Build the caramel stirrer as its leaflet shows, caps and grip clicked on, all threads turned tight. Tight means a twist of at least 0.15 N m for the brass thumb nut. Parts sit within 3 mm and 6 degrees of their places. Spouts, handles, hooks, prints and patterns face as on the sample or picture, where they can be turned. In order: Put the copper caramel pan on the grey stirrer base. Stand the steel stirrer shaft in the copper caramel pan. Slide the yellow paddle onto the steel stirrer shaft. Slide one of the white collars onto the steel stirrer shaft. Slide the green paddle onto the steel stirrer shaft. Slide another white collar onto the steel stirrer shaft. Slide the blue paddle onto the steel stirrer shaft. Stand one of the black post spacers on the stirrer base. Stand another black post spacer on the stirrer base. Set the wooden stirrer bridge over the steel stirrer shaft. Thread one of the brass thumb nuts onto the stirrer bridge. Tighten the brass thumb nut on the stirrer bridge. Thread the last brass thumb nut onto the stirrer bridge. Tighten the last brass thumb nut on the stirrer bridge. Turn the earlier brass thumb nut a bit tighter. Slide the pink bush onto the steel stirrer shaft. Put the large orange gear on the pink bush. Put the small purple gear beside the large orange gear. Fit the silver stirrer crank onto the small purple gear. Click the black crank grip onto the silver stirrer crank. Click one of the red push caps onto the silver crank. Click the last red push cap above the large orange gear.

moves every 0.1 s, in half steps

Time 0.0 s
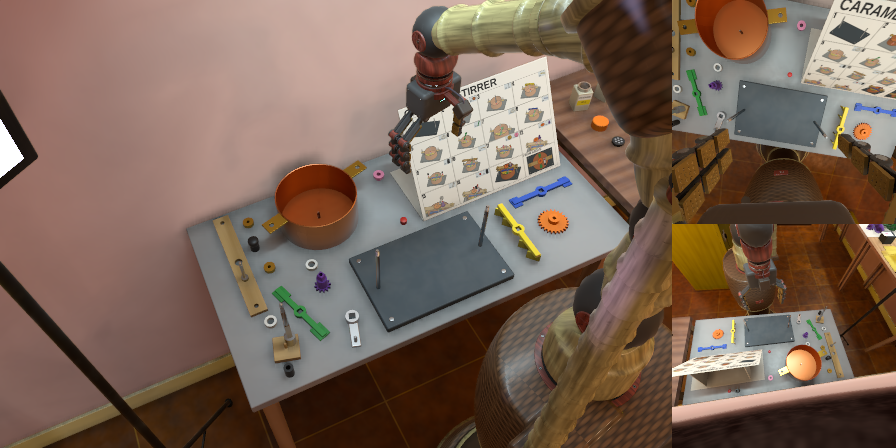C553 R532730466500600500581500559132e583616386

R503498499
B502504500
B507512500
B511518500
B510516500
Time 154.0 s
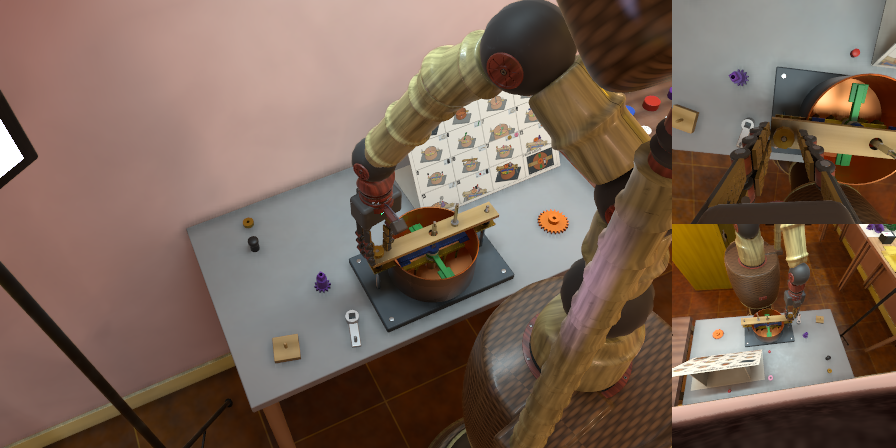C553 R504776440500600501584500554037e550621399

R503498499498392499500
R503498499499392502500
R504496500499392502500
R504496500500392500500
R503496499500392500500
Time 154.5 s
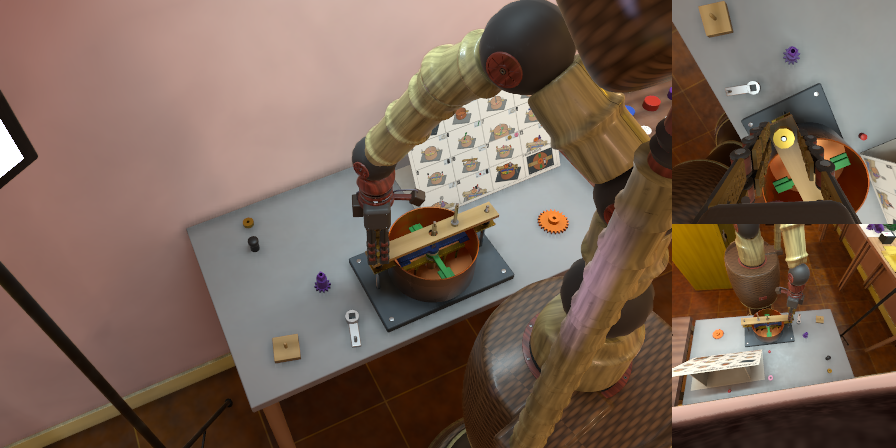C553 R504776440500600500489500599037e550621399

R503498499499392502500
R503498499499392502500
R503496499500392500500
R502496501500392500500
R502496501499392502500
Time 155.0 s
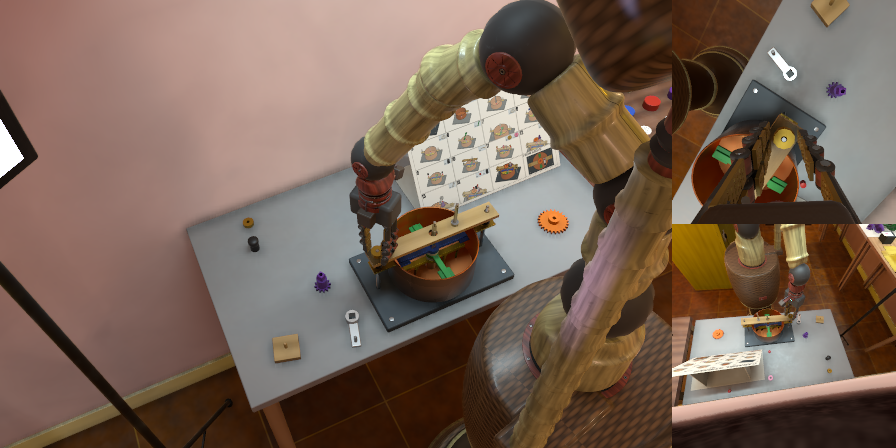C553 R504776440500600500415501552037e550621400

R504498500499392502500
R504498500502396501486
R503496499502416501500
R503496499500440500500
R503496499500468500500
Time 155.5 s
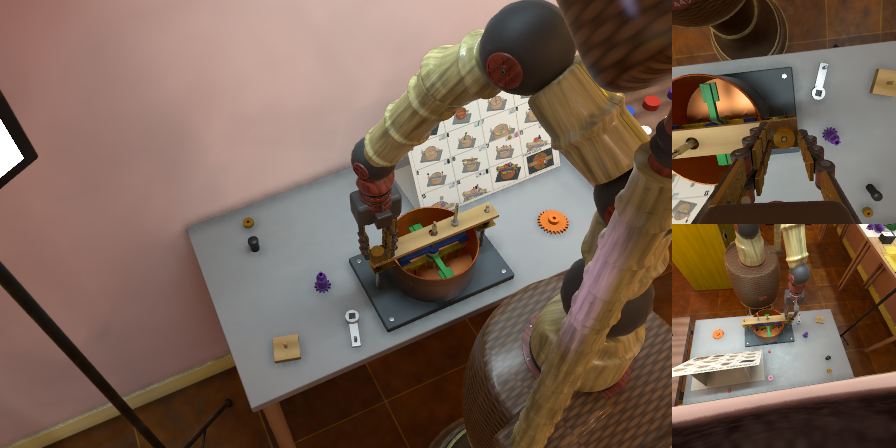C553 R504776440500600500407500462037e550621399

hold
R503498499499498502500
hold
R504498500500500500492
hold
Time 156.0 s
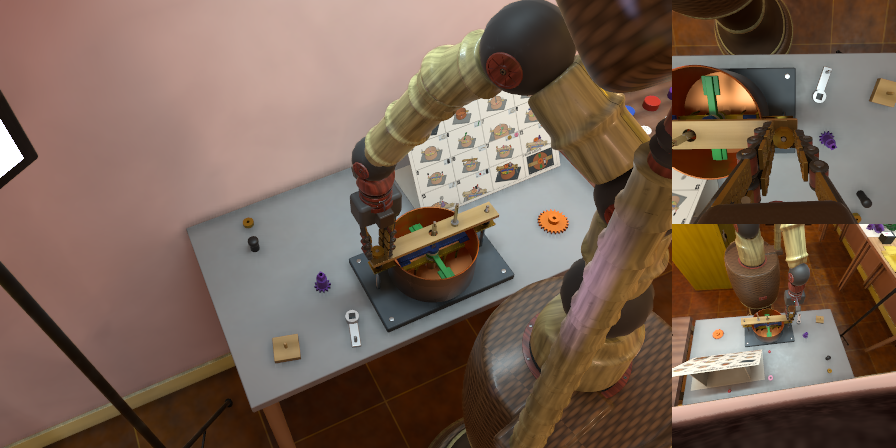C553 R504776440500600500409500458027e550621399

hold
R504498500500522500504
R504498500500548500500
R504498500500576500500
R504498500500598500500
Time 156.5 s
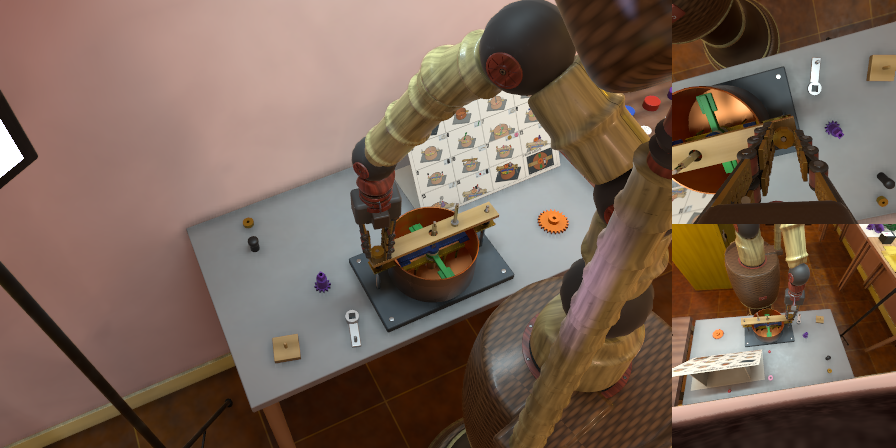C553 R504776440500600500401500489026e550621399

R504498500500608500500
R504498500500608500500
R504498500498608499500
R504498500498610499500
R503498499501610498500
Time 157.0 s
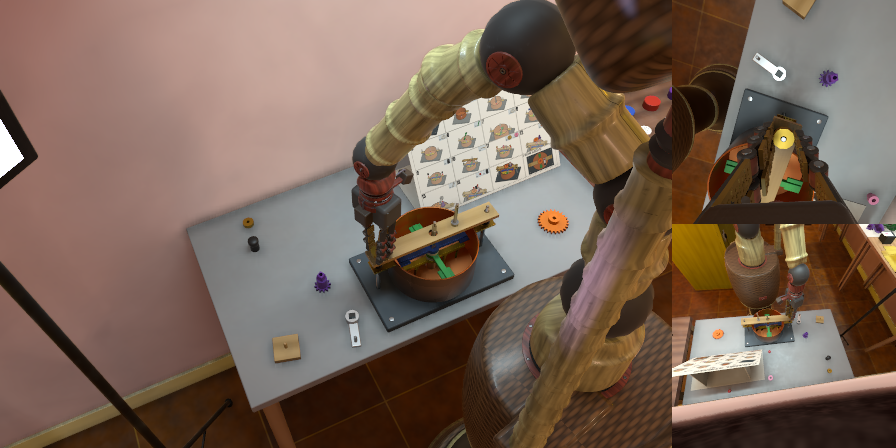C553 R504776440499600500438500578026e550621400

R503498499501608498500
R503498499500608500500
R503498499500608500500
R503498499500608500500
R503498499500608500500
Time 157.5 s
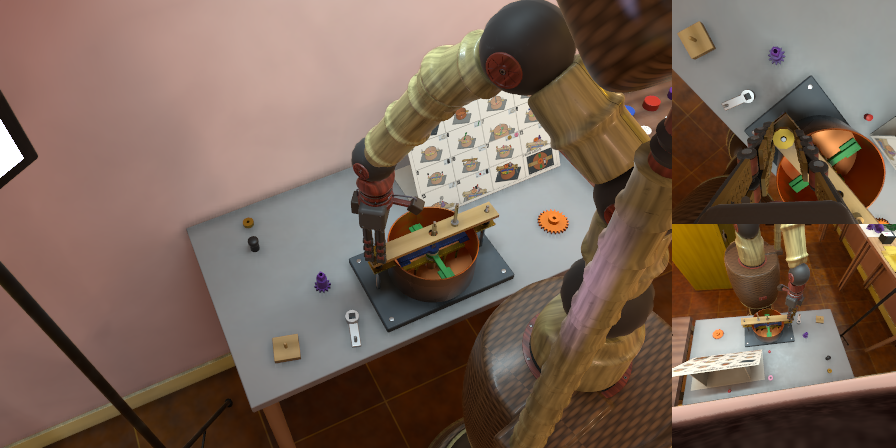C553 R504776440500600500533500594026e550621399

R503498499500608500500
R503498499500608500500
R503498499500608500500
R503498499500608500500
R503498499500608500500
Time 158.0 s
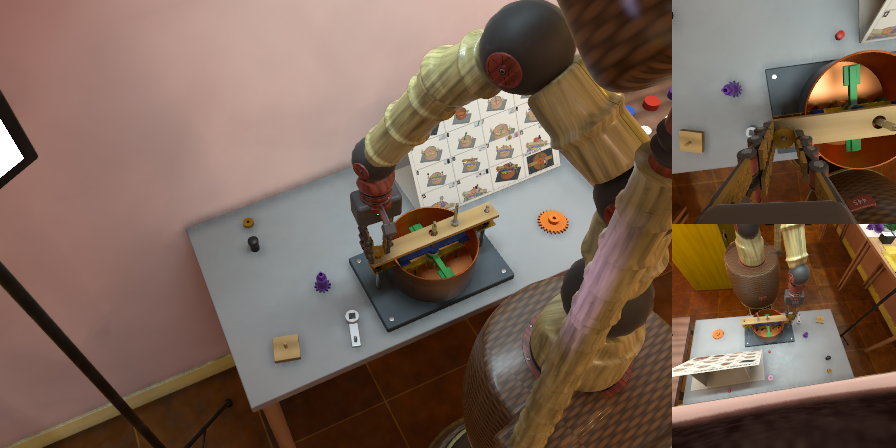C553 R504776440500600500598500522026e550621399

R502498501500608500500
R502498501500608500500
R502498501500608500500
R502498501501608498500
R502498501501608498500
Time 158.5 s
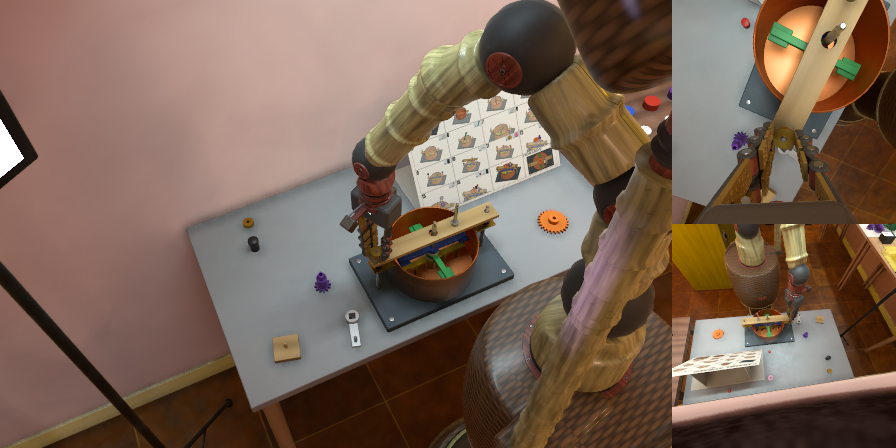C553 R504776440500600500570500429026e550621400

R502498501501608498500
R504498502500610500500
R504498502500608500500
R504498502500604500510
R504498500501586498500
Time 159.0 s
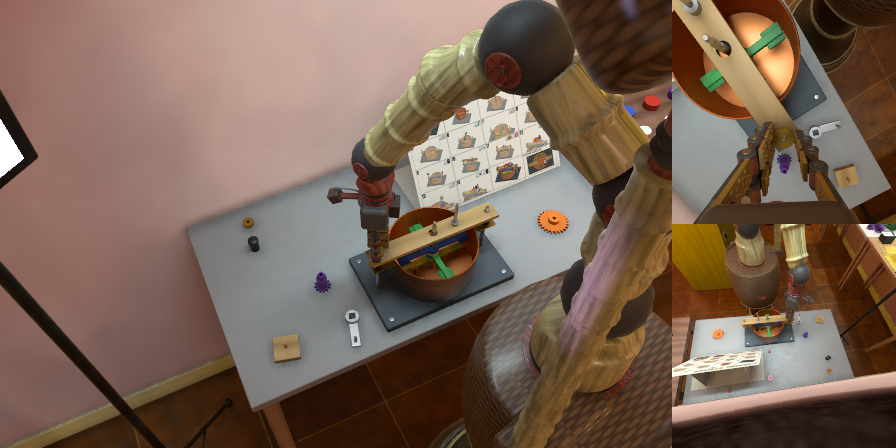C553 R504776440500600500477500403026e550621400

R504498500501562498500
R504498500500532500500
hold
R503496499
hold
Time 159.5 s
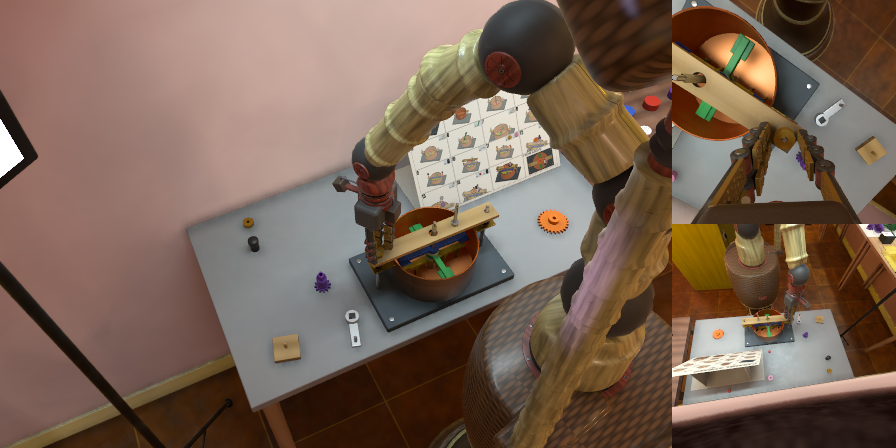C553 R504776440500600500450500413036e550622400

hold
R503496499500478500500
R503496499500452500500
R503498499500426500500
R503498499500404500500
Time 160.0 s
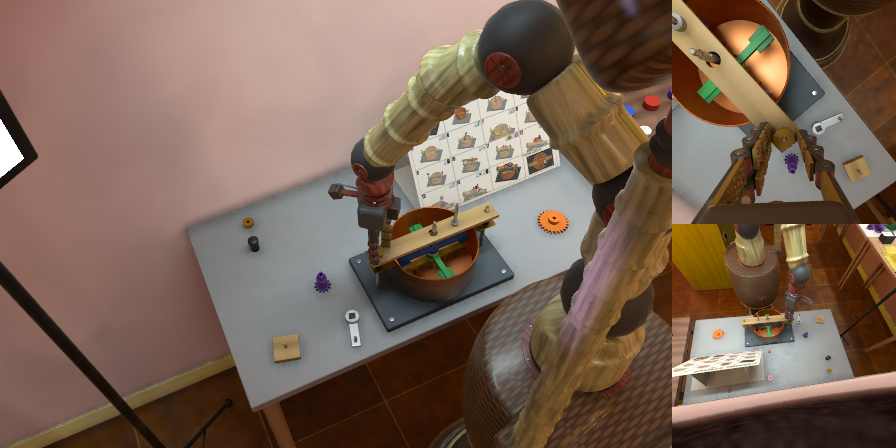C553 R504776440501600500473500404036e550622400

R503496499499394502500
R504496502499392502500
R504496502500392500500
R503498499500392500500
R503498499500392500500
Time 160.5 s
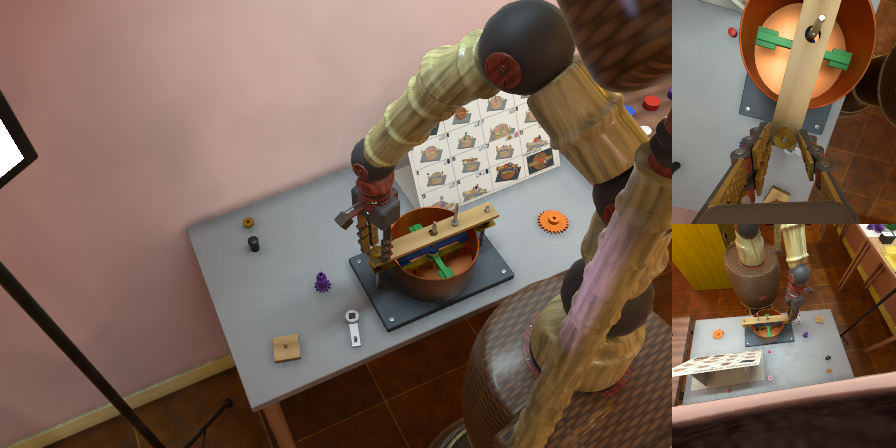C553 R504776440500600500573500431036e550621399

R503498499500392500500
R503496499499394502500
R504496500499394502500
R504496500500392500500
R503496499500392500500
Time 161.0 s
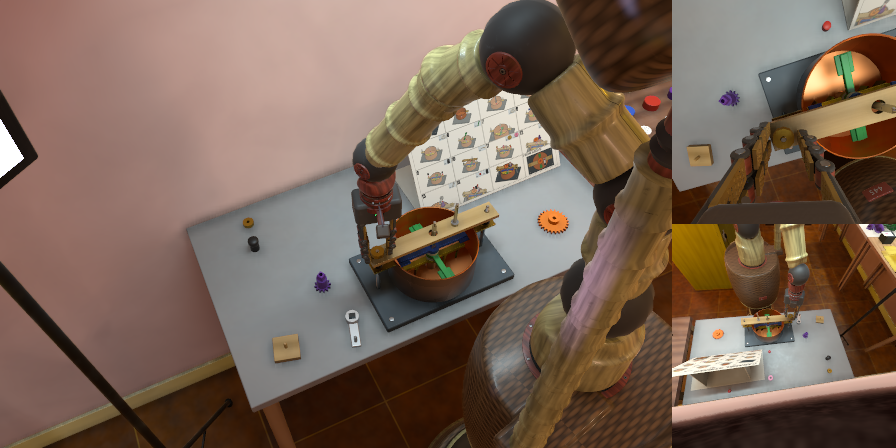C553 R504776440500600500597500525036e550621399

R502496501500392500500
R502498501500392500500
R503498499500392500500
R503498499500392500500
R504496500500392500500
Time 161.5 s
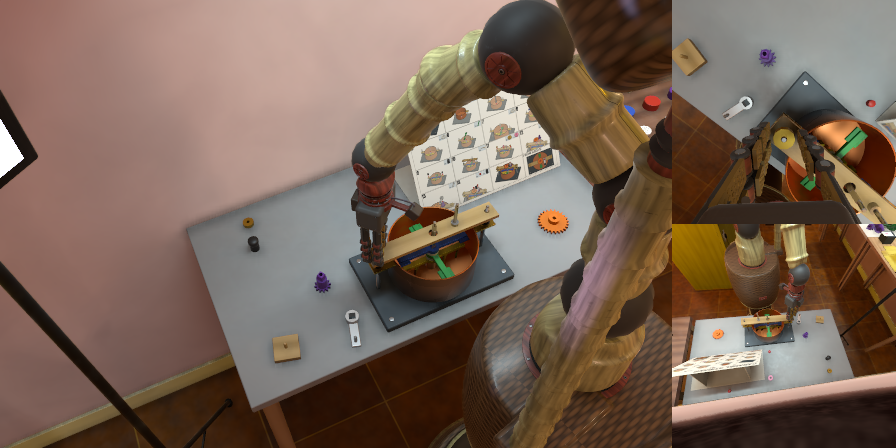C553 R504776440500600500530500595036e550621400

R503496499500392500500
R503496499499394502500
R503498499499394502500
R504498502500392500500
R502496501500392500500
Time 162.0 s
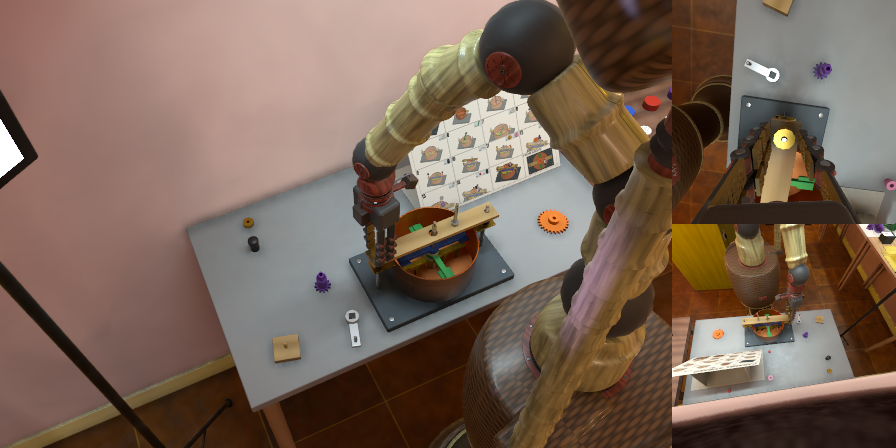C553 R504776440500600500436500576036e550622400

R503496499500392500500
R503498499500392500500
R503498499500392500500
R503496499499396502486
R504496500499416502500
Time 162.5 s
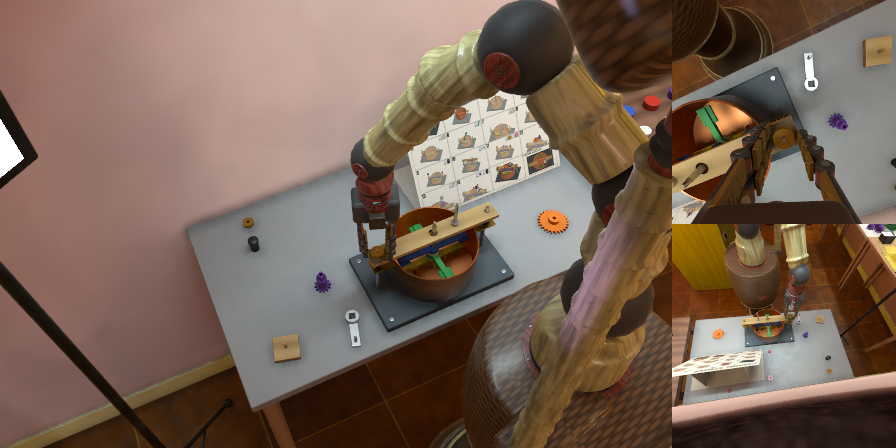C553 R504776440500600500401500487036e550622400

R504496500500440500500
R503498499500468500500
hold
hold
R504496500500500500500
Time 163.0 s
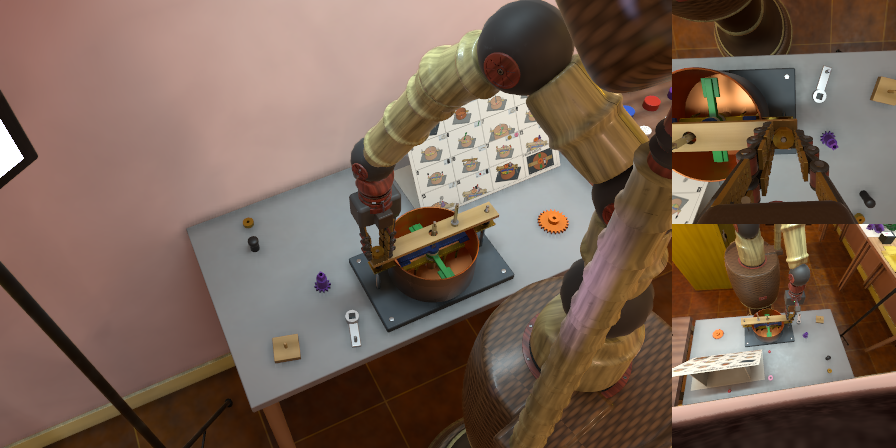C553 R504776440500600500408500460027e550622400

hold
R504496500500500500493
R504496500500500500504
hold
hold
hold
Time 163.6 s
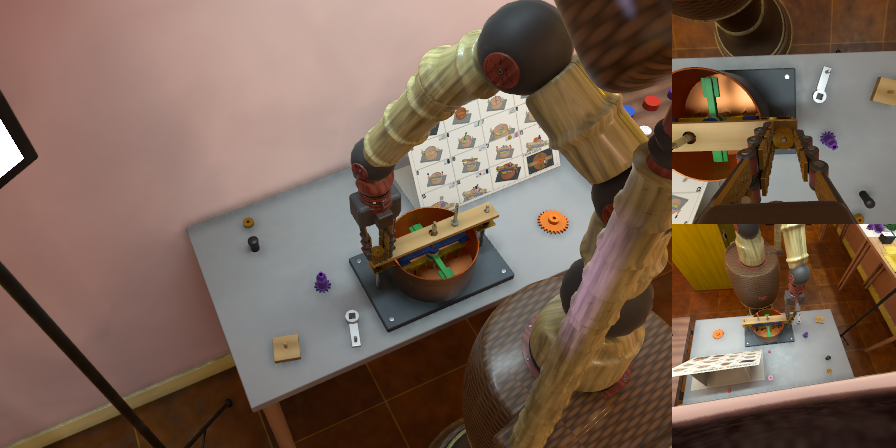C553 R504776440500600500409500459027e550622400

hold
hold
R504496500500522500500
R504496500500548500500
R504496500500576500500
R504496500500598500500
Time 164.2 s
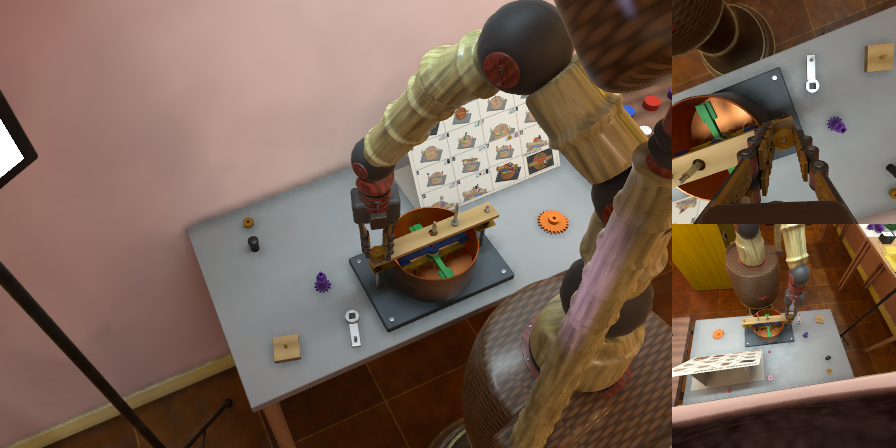C553 R504776440500600499400500500026e550622400

R504496500500608500500
R504496500500608500500
R504496500501608498500
R504496500501610498500
R504496500501610498500
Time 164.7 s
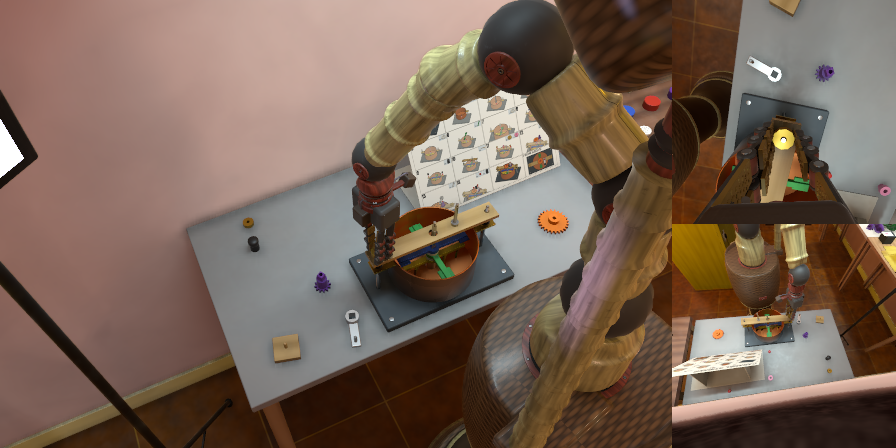C553 R504776440500600500447500585026e550621400

R504496500500608500500
R504496500500608500500
R504496500500608500500
R504496500500608500500
R503496499500608500500
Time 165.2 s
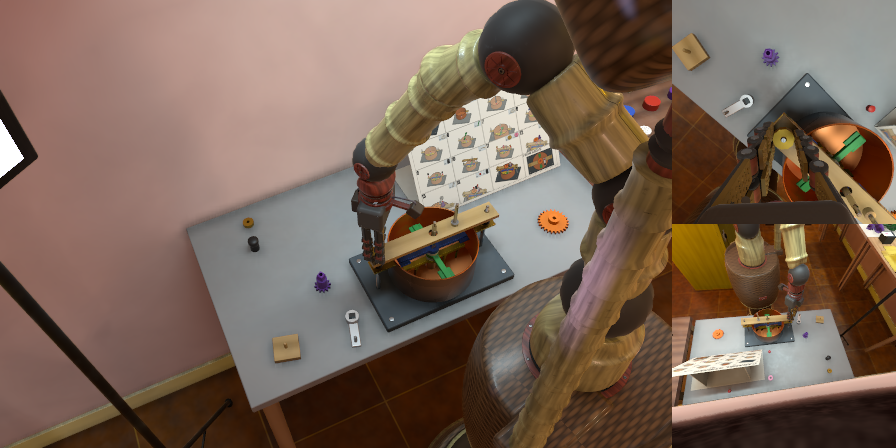C553 R504776440499600500534500594026e550621400

R503496499500608500500
R503496499500608500500
R503496499500608500500
R503496499500608500500
R503496499500608500500
